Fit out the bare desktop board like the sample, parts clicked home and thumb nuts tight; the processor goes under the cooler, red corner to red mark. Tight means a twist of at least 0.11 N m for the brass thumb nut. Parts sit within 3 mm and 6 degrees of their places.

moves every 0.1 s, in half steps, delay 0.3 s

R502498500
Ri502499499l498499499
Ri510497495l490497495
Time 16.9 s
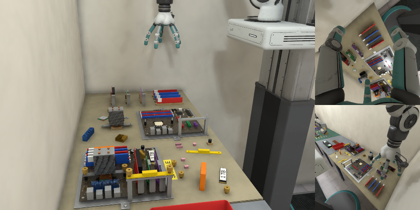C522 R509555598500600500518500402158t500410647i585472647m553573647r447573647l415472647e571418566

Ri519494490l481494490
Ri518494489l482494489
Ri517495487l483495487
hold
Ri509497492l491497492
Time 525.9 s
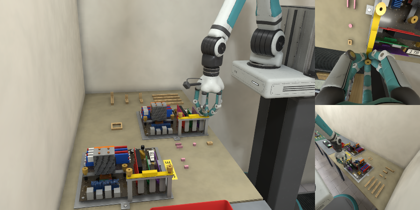C522 R551604497500600500556500583019t500482646i518494647m511514647r491513646l485496646e599461538

Rt500499501r499501501l498499501
R502498502500496500500
R500498502500460500500t500499500
R498498500500418500500
R500498502500400500500
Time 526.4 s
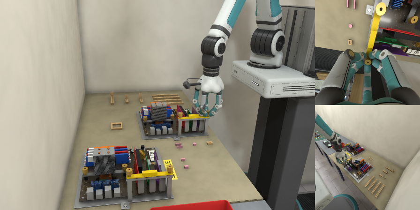C522 R551604497500600500556500583022t500481647i518493647m512516646r489515646l482494646e599461538

R500498502500396500500
R500498502500396500500
R502498502500396500500
R502498502500396500500
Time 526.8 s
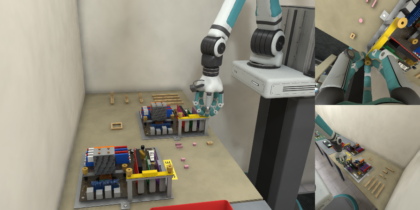C522 R550603497500600500498500600023t500480646i518493647m512516646r489515646l482494647e599461538

R502498502500396500500
R500500502500396500500
R500500502500394500500
R500498502500394500500
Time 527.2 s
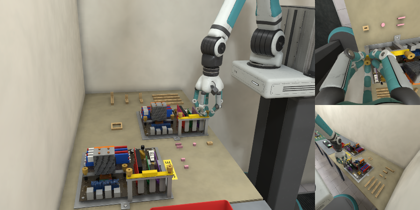C522 R550603497500600500427500569023t500480646i518493647m512516646r489515646l482494647e599461538

R502498502500396500500
R502498502500396500500
R500498502500396500500
R500498502500396500500
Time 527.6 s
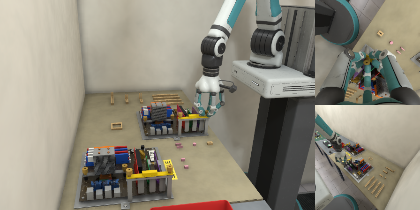C522 R550603497500600500400500495023t500480646i518493647m512516646r489515646l482494647e599461538

R502498502500396500500
R502498502500396500500
R500498502500396500500
R500500502500396500500
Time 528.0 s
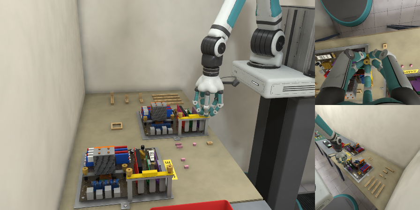C522 R550603497500600500434500425023t500480646i518493647m512516646r489515646l482494647e599461538

R502500504500396500500
R502498504500394500500
R500498502500394500500
R500498502500396500500
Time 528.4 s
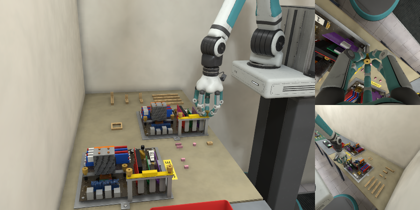C522 R550604497500600500508500400023t500480646i518493647m512516646r489515646l482494647e599461538

R502498502500396500500
R502498502500396500500
R502498502500396502500
R500498502500396500500
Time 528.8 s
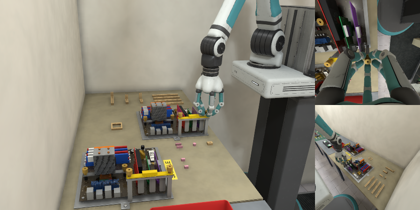C522 R550603497500600500577500436023t500480646i518493647m512516646r489515646l482494647e599461538

R500498502500396500500
R500500502498412500500t500502500i497501500m498498500r501498500l503501500
R502498502498452500500t500504500i495502500m497496500r503496500l505501500
Rt500504500i495502500l505502500
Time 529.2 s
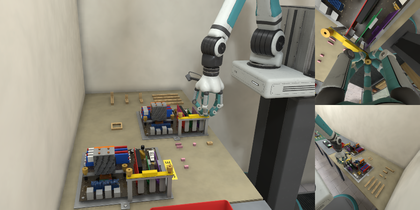C522 R550603497500600500599500511023t500480646i518493647m512516646r489515646l482494647e599461538

Rt500504500i495502500m497496500r503496500l505502500
Rt500504501i499501500m500500499r503496500l505502500
Rt500504500i499501499m500500499r500500499l506502499
Rt500502499i494502497m497495498r503496498l504501498
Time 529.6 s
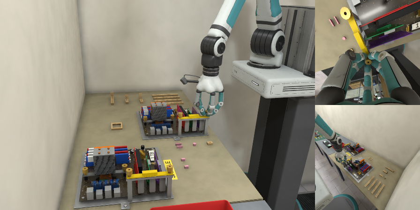C522 R550603497500600500591500541016t500484646i515495647m510513647r491513647l486496647e599461538

Rt500504496i488504494m493490495r506491494l508502494
Rt500506495i485505492m491488493r508489493l511503493
Ri487505493
Rl511504493
Rt500507497
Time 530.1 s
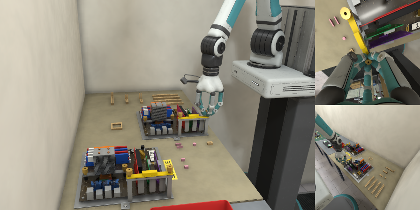C522 R550603497500600500591500541012t500486646i513495647m508512647r492511647l489496647e599461538

R500498502500516500500i487506492r508490493
R500498502500558500500t500507496m493489493l512504493
R500498502500590500500i486506492
R502498502500602500500t500508495i485506491m492488492r509489492l513504492
R502498502500604500500t500509495i483507490m490487491r510487491l515505491
R502498502500604500500i484508490
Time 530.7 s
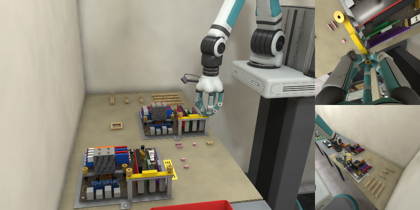C522 R550603497500600500599500512012t500487646i513495647m509512647r492511647l489497647e599461538

R502498502500606500500
R502498502500606500500
R502498500500604500500
R502498500500604500500
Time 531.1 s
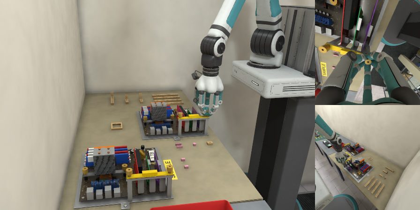C522 R550603497500600500578500438011t500486646i513494647m509511647r492511647l489496647e599461538

R502498500500604500500
R502498500498604500500
R502498500498606500500
R502498500500606500500
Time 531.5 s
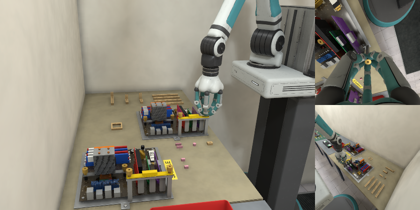C522 R550603497500600500510500400011t500486646i513494647m509511646r492510647l489496647e599461538

R502498498500604500500
R502498498498604500500
R502498498498604500500t500510494i485509490m492489492r510489491l516505490
R502498498500604500500
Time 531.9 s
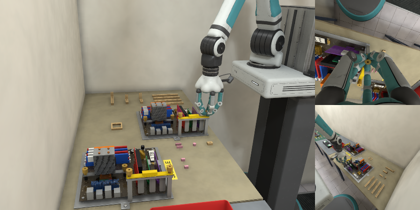C522 R550603498500600500435500424011t500486646i513494647m508511646r492510647l489496647e599461538

R500498498500606500500
R500498498498606500500
R500498498498604502500
R500498498500604502500
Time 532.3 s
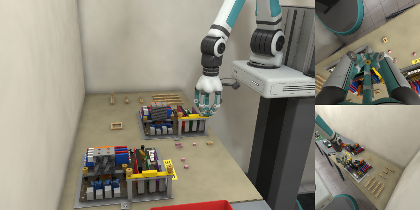C522 R550604498500600501400500493011t500486646i513495647m508512646r492511647l488496647e599461538

R498498498500604500500
R498498498498604500500
R498498498498604500500t500509495m492487491r511487490l517504489
R498498500498606500500
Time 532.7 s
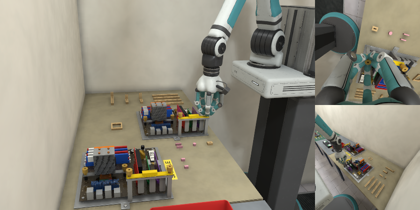C522 R551604498500600501426500567012t500487645i513495647m508512647r492511647l488497647e599461538

R498498500500606502500
R498498500500604502500
R498498500498602500500
R498496500498572500500
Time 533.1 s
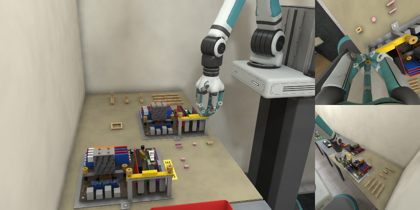C522 R551604497500600500497500600012t500487645i513495647m508512647r492511647l489497647e599461538

R498498502500530500500
hold
hold
Rt500506497i490506494m494491495r507492494l511502494
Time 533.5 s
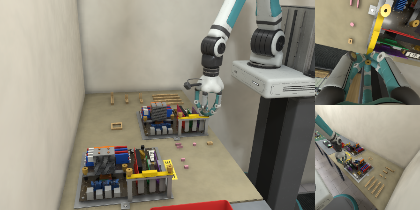C522 R551604497500600500555500583012t500487645i513495647m509512647r492511647l489497646e599461538

Rt500501499i498501499m499498499r502498499l503501499
Rt500499500i501500500m500501500r500501500l499500500
R500498502
R500498502m500500499r500500499
Rt500499499i501500499m501500499r500500499l500499499
Rt500496499i504499499m503502499r498502499l497498499
Rt500496500m503503500r498503499
Rt500498500m502502500
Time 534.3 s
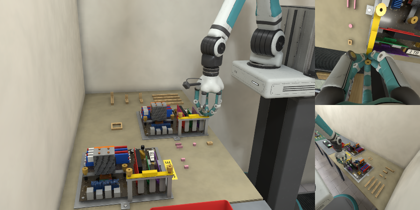C522 R550603497500600500556500583016t500485646i515494647m510514647r490513647l487496647e599461538

Rt500500501m500501501l497499501
Rt500500501
Rt500499501r500500501
R500498502500488500500
R500498502500448500500
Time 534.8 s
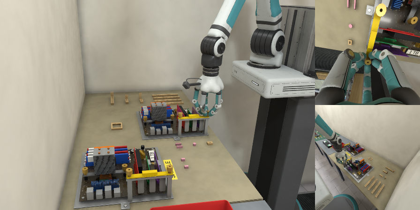C522 R550603497500600500556500583022t500482646i518493646m512516647r488516646l483494647e599461538

R502498502500412500500l499500500
R502498502500398500500
R502498502500396500500
R500500502498396500500
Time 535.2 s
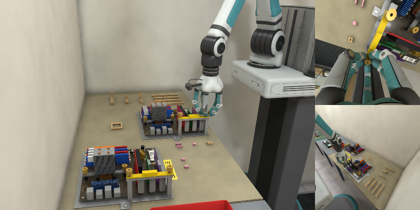C522 R550603497500600500522500598023t500481646i518493646m512516647r488516647l482494647e599461538

R500500502498394500500
R502498502500394500500
R502498502500396500500
R500498502500396500500
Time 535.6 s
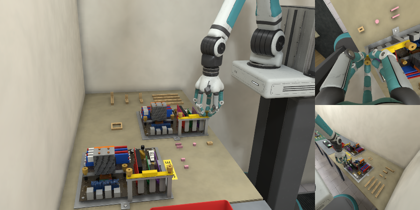C522 R550604497500600500445500584023t500481646i518493646m512516647r489516647l482494647e599461538

R500498502500396500500
R502498502500396500500
R502498502500396500500
R500498502500396500500
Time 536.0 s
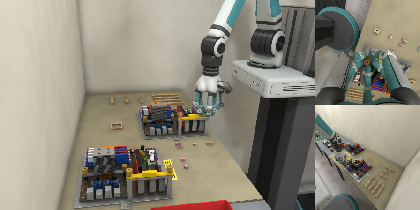C522 R550603497500600500402500519023t500481646i518493646m512516647r489516647l482494647e599461538

R500498502500396500500
R502500502500396500500
R502500502500396500500
R500498502500396500500
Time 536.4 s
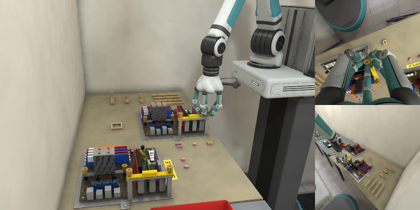C522 R550603497500600500418500443023t500481646i518493646m512516647r489516647l482494647e599461538

R500498502500394500500
R502498502500394500500
R502498502500396500500
R500498502500396500500
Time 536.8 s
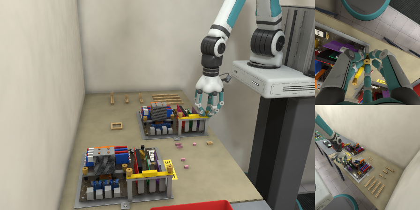C522 R550603497500600500484500401023t500481646i518493646m512516647r489516647l482494647e599461538

R500498504500396500500
R502498504500396500500
R502498502498396500500
R500500502498396500500
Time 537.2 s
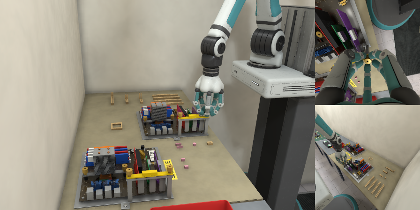C522 R550603497500600500560500420023t500481646i518493646m512516647r489516647l482494647e599461538

R500500502500396500500
R502498502500396502500
R502498502500396502500m499499499l501500499
R502498502500422500500t500503500i497502500m497496499r503496499l504501499
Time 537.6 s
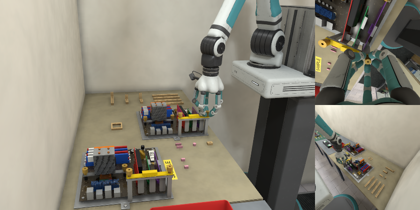C522 R550604497500600500599500487023t500481646i518493646m512516647r489516647l482494647e599461538

R500498502500466500500t500504500i496502500m497495500r503495500l505501500
Rt500505500i496502500r503496500l504501500
Rt500505500i495502500m501500500r503496500l504502500
Rt500505500i495502500r501499499l505502500
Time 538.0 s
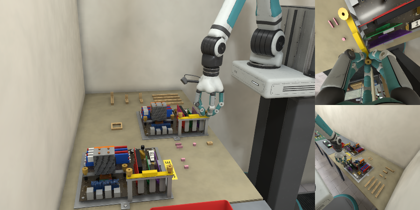C522 R550603497500600500591500541017t500483646i517495647m510514647r490513647l484495646e599461538

Rt500499500i500500499m501500499
Rt500503498i495501497m496494497r504494497l504501498
Rt500507496i489503494m492489494r508489494l508502494
Rt500510495i485504492m490487492r510487492l512504492
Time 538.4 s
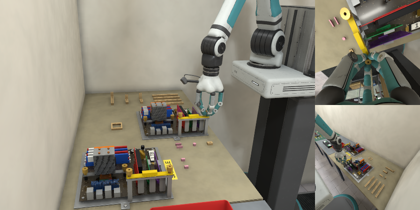C522 R550603497500600500591500540015t500486647i515496647m510514647r491513647l488496648e599461538

Rl512504492
Rr509488491l512505492
Ri486505491r509487491
R500498502500526500500t500510494m492488492
R500498502500570500500i485505491l512505492
R500498502500598500500m492487492
R502498502498604500500m491487491r509486490l513505491
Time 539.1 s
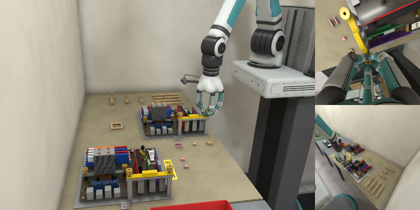C522 R550603497500600500594500533011t500487646i514496647m509513647r492511647l489496646e599461538

R502498502498604500500
R502498502500604500500
R502498500500604500500
R502498500500604500500
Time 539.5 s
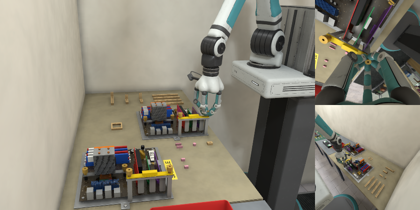C522 R550604497500600500591500458011t500487646i514495647m509512646r493511647l489496646e599461538

R502498500500606500500
R502498500500606500500t500511494m492488492r508487491l512507492
R502498500498604500500
R502498500498604500500
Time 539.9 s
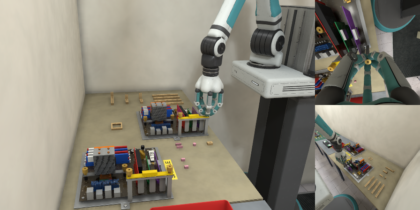C522 R550604497500600500533500406011t500487647i514495647m509512646r492510646l489495646e599461538

R502496500500604500500
R502498498500604500500
R502498498498604500500
R502496498498606500500
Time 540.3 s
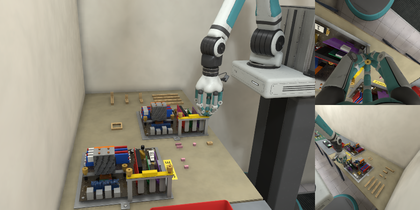C522 R550604498500600501455501410011t500487647i513495647m509512646r492510647l488495646e599461538

R502498498500606500500t500512493i485506491m493489493r510488491l514507491
R500498498500604500500
R500496498498604502500
R500496498498604502500
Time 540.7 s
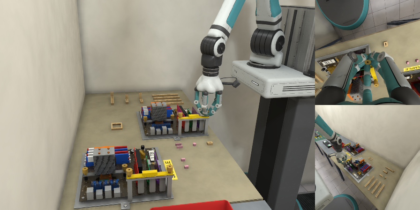C522 R550604498501600501405501470011t500487646i513495646m508512646r491510647l488495646e599461538

R500498498498604500500
R498498498500604500500
R498496498500606500500
R498496498498606502500
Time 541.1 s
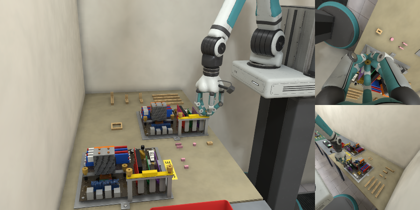C522 R551604498500600500412500547011t500487646i513496646m508512646r492511647l488496646e599461538

R498496500498604502500
R498496500500604500500
R498496500500604500500
R498496500498604500500
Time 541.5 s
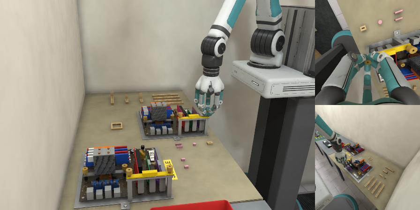C522 R551604497500600500473500596011t500487646i513496646m508512647r492511647l488496646e599461538

R500496500498598502500
R500496500500560502500
R500496502500520500500i485504491m493487492r509485490
hold
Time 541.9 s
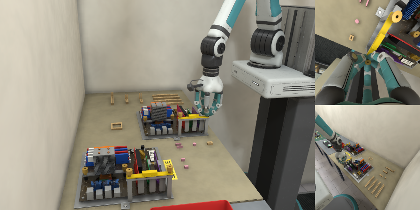C522 R550604497500600500548500588012t500488646i513496647m509513647r492511647l488496646e599461538

hold
Rt500505497i492502496m496493496r505492496l507503496
Rt500501500i500501500m499500500r501500500l501500500
Rt500499500i501500500m500501500r500501500l499500500
R500498502
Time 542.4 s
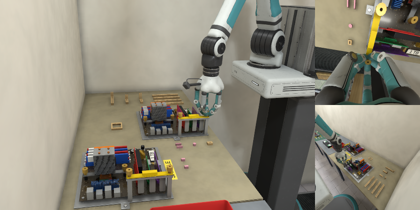C522 R550604497500600500556500583012t500487646i513496647m509513647r492511647l488496646e599461538

Rt500499499i500500499m501500499r500500499l499500499
Ri501499499m501500499r500500499
Rt500496500i504498500m503503500r498503499l496499500
Rr497503499l497499500
Ri503499500m501502500r498502500
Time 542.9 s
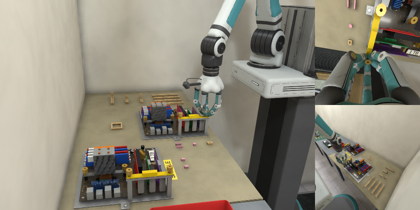C522 R550603497500600500556500583016t500485646i515495647m510514647r491513647l486496646e599461538

Ri501500500m500499500l498499500
Rt500499500
hold
R502498502500476500500
R502498502500434500500
R500500502500406500500
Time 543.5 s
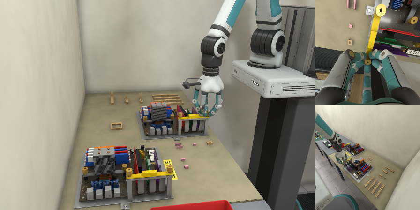C522 R550603497500600500556500583023t500481646i519494647m512516647r488516647l482494646e599461538

R500500502500398500500
R500498502500396500500
R502498502498394500500
R502498502498396500500
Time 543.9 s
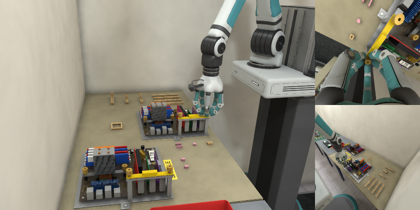C522 R550604497500600500506500600023t500481646i519494647m512516647r488516647l482494646e599461538

R500498502500396500500
R500498502500396500500
R502498502500396500500
R502498502500396500500
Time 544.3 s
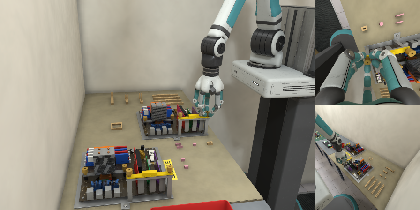C522 R550603497500600500433500574023t500481646i519494647m512515647r488516647l482494646e599461538

R500498502500396500500
R500500502500396500500
R502500502500394500500
R502498502500394500500
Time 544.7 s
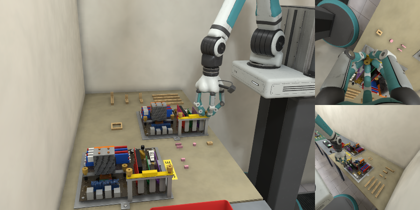C522 R550603497500600500400500503023t500481646i519494647m512515647r488516647l482494646e599461538

R500498502500396500500
R500498502500396500500
R502498502500396500500
R502498502498396500500
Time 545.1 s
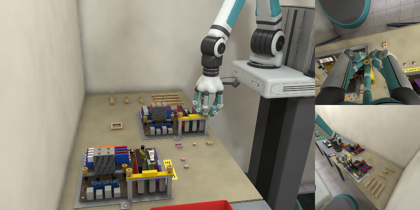C522 R550603497500600500428500430023t500481646i519494647m512515647r488516647l482494646e599461538

R500498502498396500500
R500498504500396502500
R502498502500396502500
R502498502500396500500
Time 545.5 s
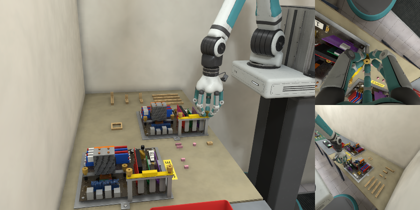C522 R550603497500600500500500400023t500481646i519494647m512515647r488516647l482494646e599461538

R500498502500396500500
R500500502500394500500
R502500502500394500500
R502498502500396500500
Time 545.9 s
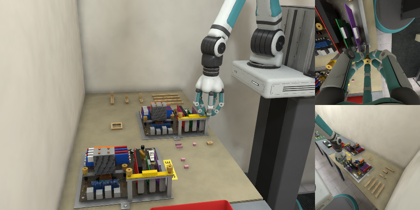C522 R550603497500600500572500430023t500481646i519494647m512515647r488516647l482494646e599461538

R500498502500396502500
R500498502500400502500t500501501i499500500m499499500r501498500
R502498502500436500500t500504501i495501500m497496500r503495500l504501501
Rt500505500m496496500r504495500
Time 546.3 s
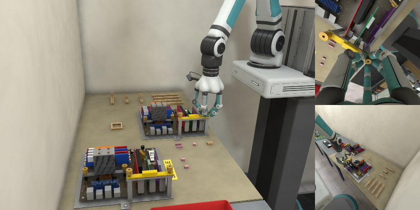C522 R550603497500600500600500503023t500481646i519494647m512515647r488516647l482494646e599461538

R500498502500496500500t500506500i495502500m496495500r504495500l505501500
Rt500506499i499501499m499500499r504495499l506502499
Rr501499499l506502500
Rt500502499i497501499m497496498r503497498l501501499
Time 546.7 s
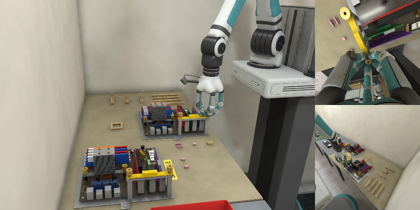C522 R550603497500600500591500541015t500485647i516495647m510513648r491512647l485495647e599461538

Rt500505497i491503496m493490495r506491495l506502496
Rt500509495i486504493m490486492r509487492l510503493
hold
Ri488505494m491488493
Rl510504494
